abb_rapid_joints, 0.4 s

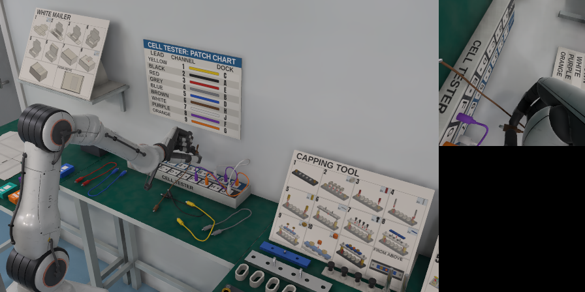R joints 13 12 121 8 -32 -67, 735 -198 141, 58 -73 -37, 79 61 4, 0, tips 25 52 154, 26 79 156, 10 64 89, -15 61 80, -31 60 72. Torso joints 380. Base. Camera -620 -691 983, 83 26 -49, 29 -96 -1
MoveAbsJ [13.0,11.8,121.4,8.1,-31.8,-66.8], vmax, fine, tool0;
g_MoveTo 0.0;
Set_thumb [24.8,51.7,154.0];
Set_index [26.1,79.4,156.1];
Set_middle [9.5,63.8,89.0];
Set_ring [-14.6,60.9,79.5];
Set_little [-31.2,59.6,71.9];
Set_torso [380.0];
Set_base [0.0,0.0,0.0];

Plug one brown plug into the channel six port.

MoveAbsJ [13.2,18.5,117.7,9.9,-32.3,-68.6], vmax, fine, tool0;
Set_thumb [26.2,62.3,149.1];
Set_index [27.7,69.9,151.4];
Set_middle [9.6,63.8,88.9];
Set_ring [-15.0,61.3,79.4];
Set_little [-30.2,58.9,72.7];
